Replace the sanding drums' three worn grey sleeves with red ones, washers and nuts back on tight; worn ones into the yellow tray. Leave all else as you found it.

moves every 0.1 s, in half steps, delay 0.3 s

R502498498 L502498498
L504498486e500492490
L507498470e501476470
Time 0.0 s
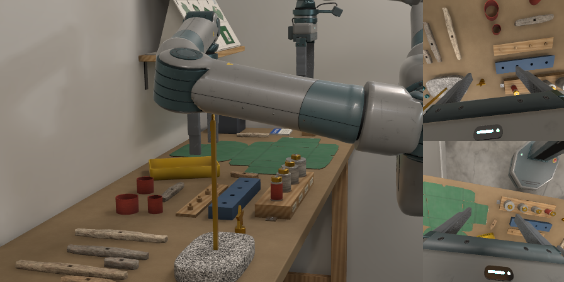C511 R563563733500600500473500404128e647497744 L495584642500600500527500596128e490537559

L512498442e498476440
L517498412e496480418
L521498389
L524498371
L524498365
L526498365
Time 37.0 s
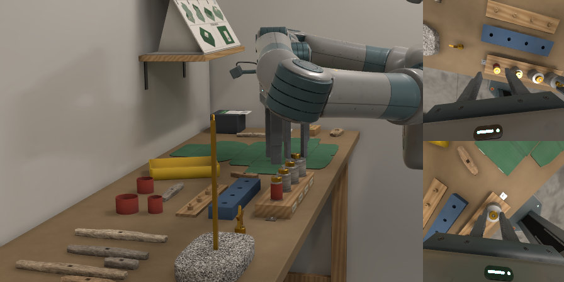C511 R554606712500600500599500516035e558537797 L535594650500600500492500600067e541543567

R502498502500654500500e508464496
R502498500500654500500
R502498502500654500500
R504498500500654500500
R502498502500654500500
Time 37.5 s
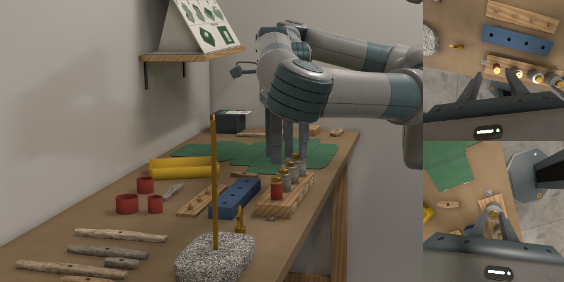C511 R554606712500600500559500419035e560529796 L535594650500600500492500600067e541543567

R502498502500654500500e510462492
R502498502500654500500
R502498500500654500500
R502498500500654502500
R502498502500648502500
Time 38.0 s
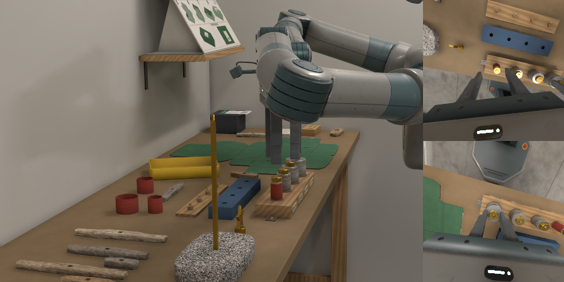C511 R554606712500600500472500404035e561524795 L535594650500600500492500600067e541543567

R502498502500610502500e512464494
R504498502498566500500
hold
hold
hold
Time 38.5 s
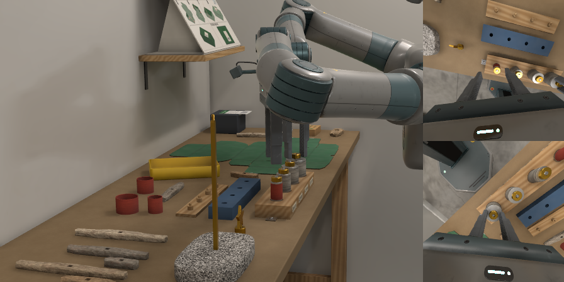C511 R554606712500600500406500466035e564515793 L535594650500600500492500600067e541543567

hold
R502498500500500500465
hold
hold
hold
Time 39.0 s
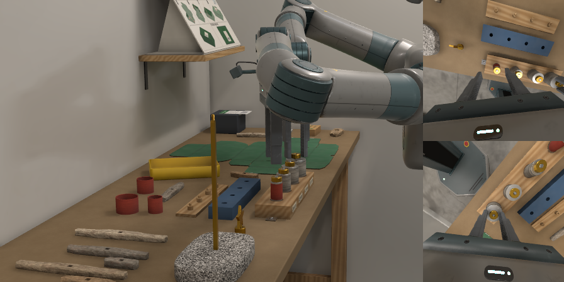C511 R554606712500600500404500471027e564514793 L535594650500600500492500600067e541543567

R502498502500492502500
R502498502500456502500
R502498502500412502500
R502498500500376500500
R502498500500358500500
R502498500500352500500
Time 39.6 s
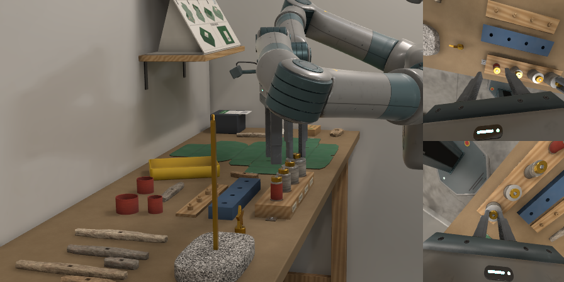C511 R554606712500600500408500461025e564516793 L535594650500600500492500600067e541543567

R504498502500350500500e488542510
R504498502500348500500
R504498502500348500500
R504498502500348500500
R504498502500348500500e492538506
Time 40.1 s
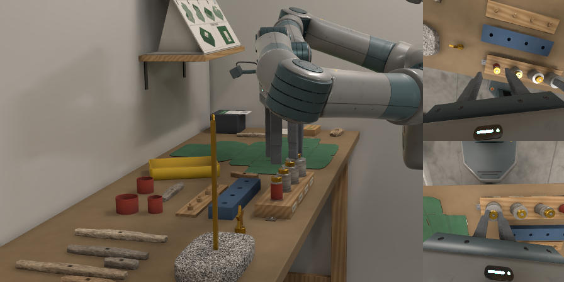C511 R554606712500600500465500406025e562523795 L535594650500600500492500600067e541543567

R504498502500348500500
R504498502500346500500
R504498502500346500500
R504498502500346500500
R502498502500348500500e492534498
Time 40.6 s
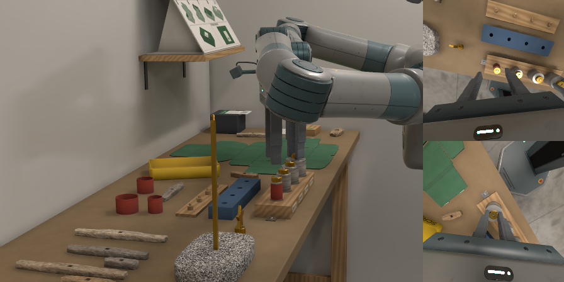C511 R554606712500600500560500420025e560530796 L535594650500600500492500600067e541543567

R502498502502348500500
R502500502502348500500
R502498502502348500500
R502498502500346500500
R502498502500346500500e496528500
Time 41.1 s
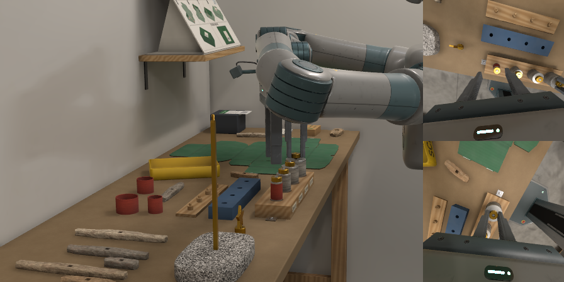C511 R554606712500600500599500517025e558538797 L535594650500600500492500600067e541543567

R502498502500346500500
R502498502500348500500
R502498502500348500500
R502498502500348500500
R502498502500348500500e496524498
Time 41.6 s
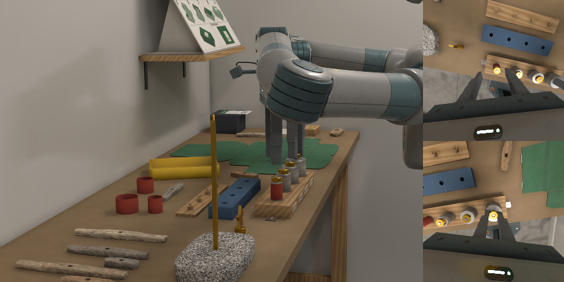C511 R554606712500600500539500592025e557543797 L535594650500600500492500600067e541543567

R502498502500348502500
R502498502500346502500
R502498502500352502500
R502500502502386500500
R502500500502424500510
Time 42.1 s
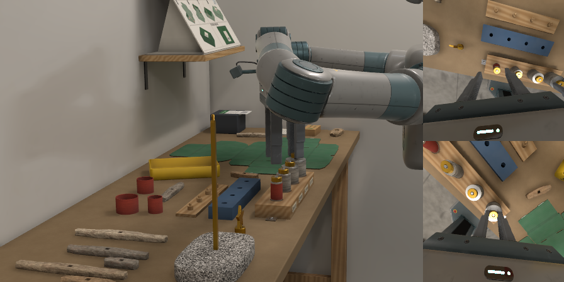C511 R554606712500600500452501588025e557547797 L535594650500600500492500600067e541543567

hold
R502500500500482500500
R504498502
R504498502500506500500
R504498502500544502500
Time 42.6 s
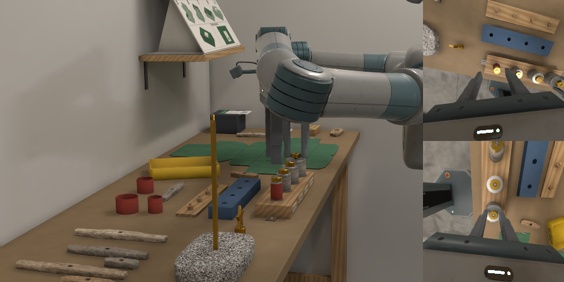C511 R554606712500600500407500536035e556550796 L535594650500600500492500600067e541543567

R502498502500588502500
R502498500500624502500e504476506
R502498500500644500500
R502498500500652500500
R502498502500654500500
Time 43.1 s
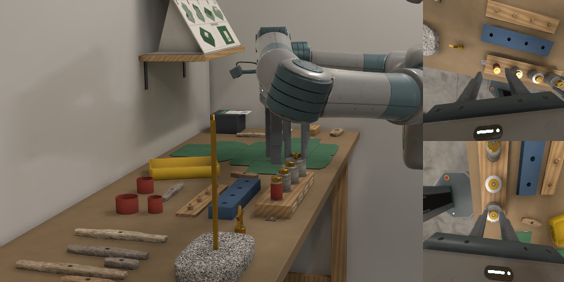C511 R554606712500600500417500555035e556549796 L535594650500600500492500600067e541543567

R502498502500654500500
R502498502500654500500
R504498500500654500500
R502498500500654502500
R502498500500654502500e506466504
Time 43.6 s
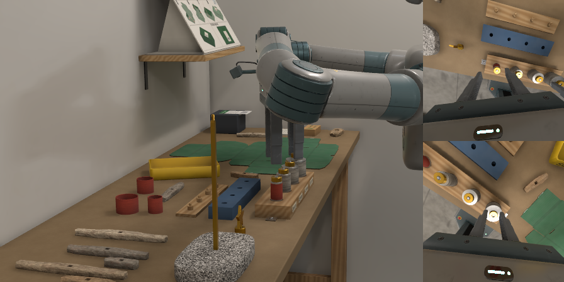C511 R554606712500600500500500600035e557544796 L535594650500600500492500600067e541543567

R502498502500654502500
R502498502500654500500
R504498502498654500500
R502498502500654500500
R502498500500654500500
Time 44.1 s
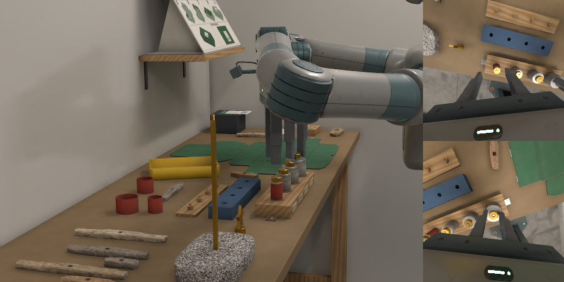C511 R554606712500600500579500562035e558539796 L535594650500600500492500600067e541543567

R502498500500654500500e506468498
R502498500500654500500
R502498500500654500500
R504498502500656500500
R504498502500656500500e510462496
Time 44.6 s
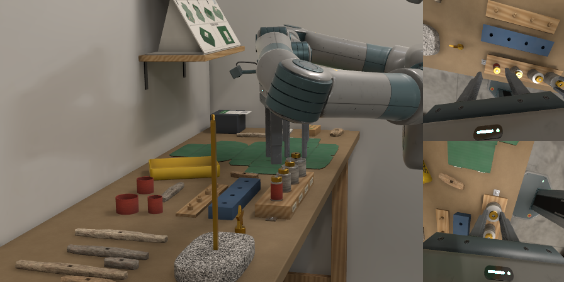C511 R554606712500600500594500466035e559534796 L535594650500600500492500600067e541543567

R504498502500654500500
R502498500500654502500
R502498500500654502500
R502498500500654502500
R502498502498654500500e512460490
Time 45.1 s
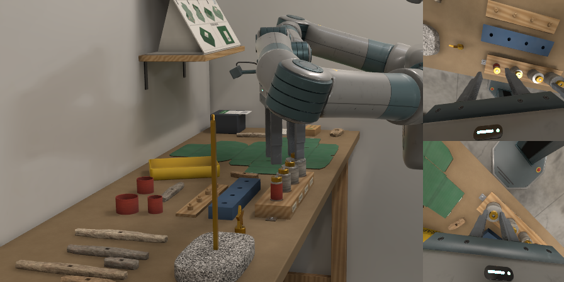C511 R554606712500600500521500402035e561526795 L535594650500600500492500600067e541543567

R502498502498654500500
R502498502498648500500
R502498502500610500500
R502498500500566500500
hold
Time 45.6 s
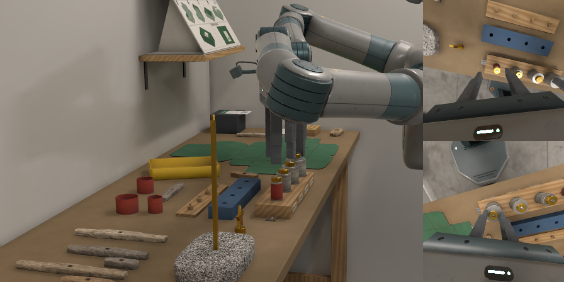C511 R554606712500600500422500437035e563517794 L535594650500600500492500600067e541543567

hold
hold
hold
R504498502500500502465
hold
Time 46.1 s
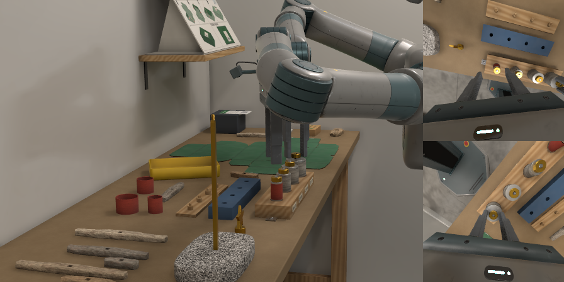C511 R554606712500600500404501471035e564515793 L535594650500600500492500600067e541543567

hold
R502498502500500500500
R502498502500492500500
R502498502500456500500
R502498502500414500500
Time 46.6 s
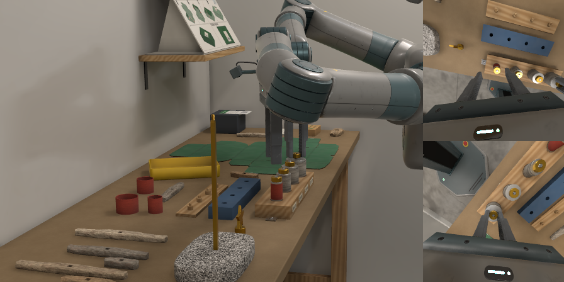C511 R554606712500600500404500472025e564514793 L535594650500600500492500600067e541543567

R502498502500378500500e490534510
R502498502500362500500
R502498502500354500500
R502498502500352500500
R502498502500350500500
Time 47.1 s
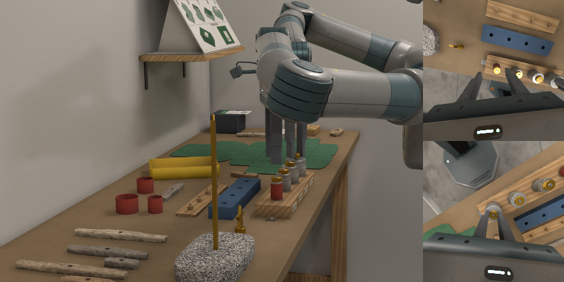C511 R554606712500600500424500435025e563518794 L535594650500600500492500600067e541543567

R502498500500350500500
R502500500500350500500e490536506
R504500500500350500500
R504500502500350500500
R504500502500350500500
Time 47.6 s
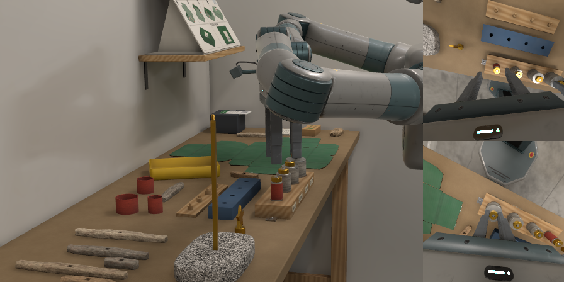C511 R554606712500600500521500402025e561527796 L535594650500600500492500600067e541543567

R504498502500350500500
R504498502500350500500
R504500502500350500500
R504500502500350500500e494532502
R502500502500350500500
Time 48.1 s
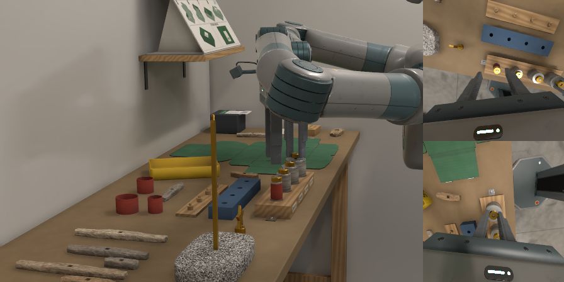C511 R554606712500600500593500463025e559533797 L534594650500600500492500600067e541543567

R502500502500352500500
R504500502500352500500
R504500502500350500500
R504500500500350500500
R502500500502350500500
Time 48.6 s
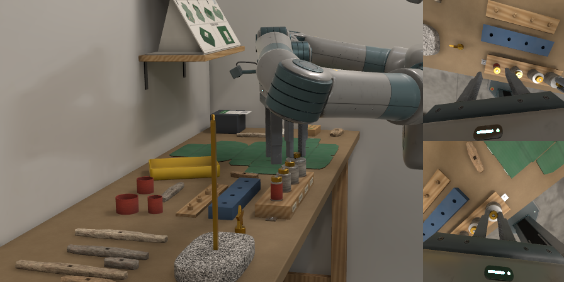C511 R554606712500600500588500548025e558538797 L535594650500600500492500600067e541543567

R502500502502350500500
R502500502500350500500e496524496
R502500502500350500500
R504498502500350500500
R504498502500350500500
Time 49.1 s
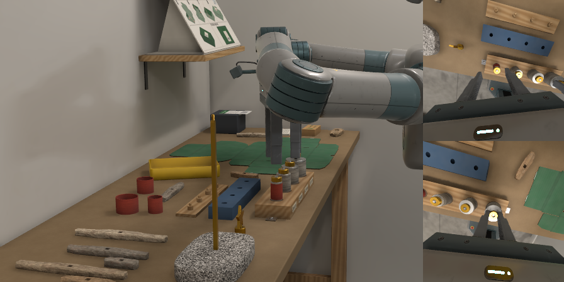C511 R554606712500600500509500600025e557544796 L535594650500600500492500600067e541543567

R504498502500358500500
R502492502500394500500
R502484502500436500500
R502478500
R502478500
